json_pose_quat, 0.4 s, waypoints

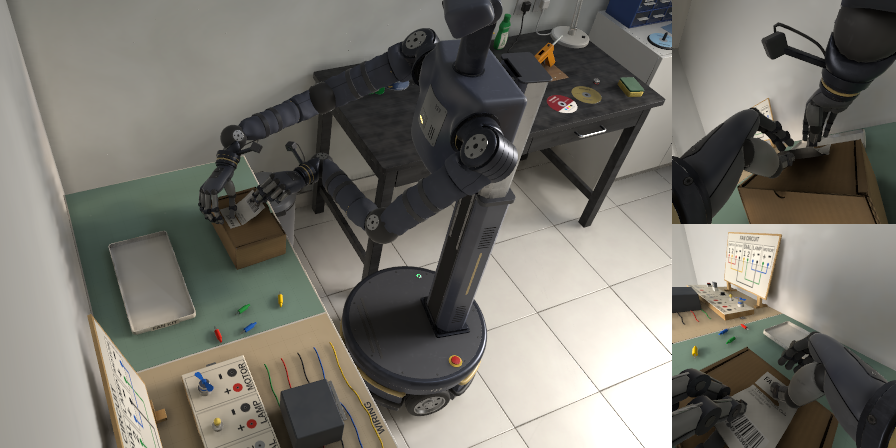R 660 -7 100, -12 53 -84, 78 57 26, 29, tips 16 25 124, 21 69 125, 4 70 125, -13 70 122, -28 72 109. L 568 -31 122, 78 28 -57, -40 -48 -78, 7, tips 15 -35 124, 24 -58 126, 6 -57 124, -10 -42 57, -22 -41 51. Base. Camera 767 1248 1366, -22 -66 -71, -97 24 8
{"right": {"position": [0.660, -0.007, 0.100], "rotation": [0.172, -0.403, -0.870, -0.228], "gripper": 0.029, "thumb": [0.016, 0.025, 0.124], "index": [0.021, 0.069, 0.125], "middle": [0.004, 0.070, 0.125], "ring": [-0.013, 0.070, 0.122], "little": [-0.028, 0.072, 0.109]}, "left": {"position": [0.568, -0.031, 0.122], "rotation": [0.334, -0.795, 0.387, -0.325], "gripper": 0.007, "thumb": [0.015, -0.035, 0.124], "index": [0.024, -0.058, 0.126], "middle": [0.006, -0.057, 0.124], "ring": [-0.010, -0.042, 0.057], "little": [-0.022, -0.041, 0.051]}, "base": [0.000, 0.000, 0.000]}

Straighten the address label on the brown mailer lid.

{"right": {"position": [0.660, -0.006, 0.093], "rotation": [0.171, -0.403, -0.870, -0.228], "gripper": 0.032, "thumb": [0.010, 0.022, 0.124]}, "left": {"position": [0.571, -0.030, 0.123], "rotation": [0.331, -0.792, 0.395, -0.327], "gripper": 0.027, "thumb": [0.015, -0.023, 0.124], "index": [0.024, -0.064, 0.125], "middle": [0.006, -0.064, 0.125], "ring": [-0.010, -0.040, 0.062], "little": [-0.021, -0.039, 0.059]}}
